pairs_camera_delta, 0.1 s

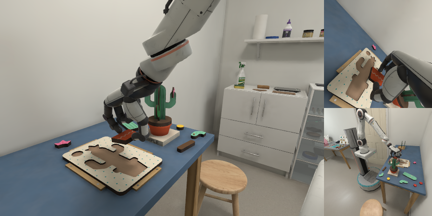R -102 85 528, 4 89 45, -84 -22 50, 25, tips 23 34 155, 24 98 157, 10 64 89, -14 61 79, -31 60 72. Base. Camera 319, 2 -96 -28

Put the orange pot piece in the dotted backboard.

position x=+17 y=+29 z=-20 rotation rx=-0.5 ry=+1.0 rz=+0.0 grip=-15 thumb thumb_x=+1 thumb_y=+8 thumb_z=-3 index index_x=+1 index_y=-9 index_z=-3 middle middle_x=+0 middle_y=+0 middle_z=+0 ring ring_x=+0 ring_y=+0 ring_z=+0 little little_x=+1 little_y=+0 little_z=+0
